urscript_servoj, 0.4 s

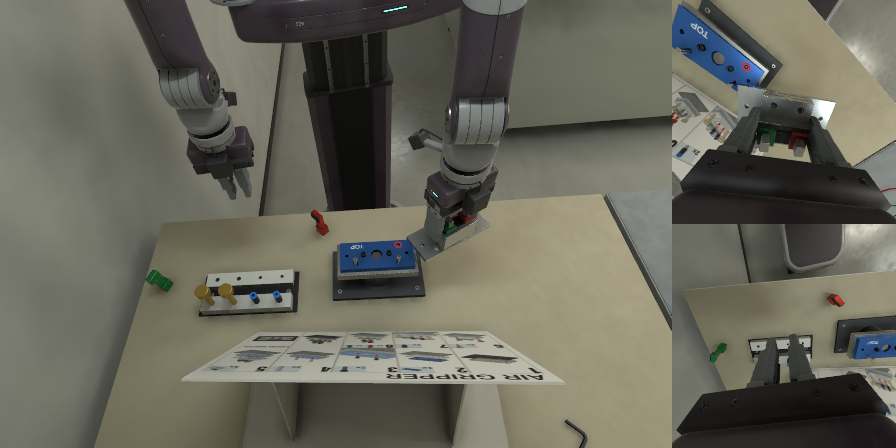R joints 13 29 39 108 0 4 -12, 343 -252 189, 0 0 -100, 1 100 0, 17. L joints -11 62 2 100 0 16 34, 463 109 156, 1 0 -100, -38 93 0, 64. Torso joints 943. Base. Camera 837 -75 719, -59 -2 -81, 11 99 -10
servoj([0.2204, 0.5055, 0.6835, 1.8927, -0.0045, 0.0621, -0.2076]) # right
rq_move(208) # right
servoj([-0.1975, 1.0758, 0.0373, 1.7434, -0.0076, 0.2770, 0.5919]) # left
rq_move(82) # left
set_torso([0.943])
set_base([0.000, 0.000, 0.0000])

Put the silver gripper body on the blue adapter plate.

servoj([0.2206, 0.5055, 0.6841, 1.8932, -0.0026, 0.0608, -0.2097]) # right
servoj([-0.3807, 1.1519, -0.0060, 1.5746, 0.0000, 0.4094, 0.4635]) # left
rq_move(109) # left
set_base([0.000, 0.000, 0.0004])
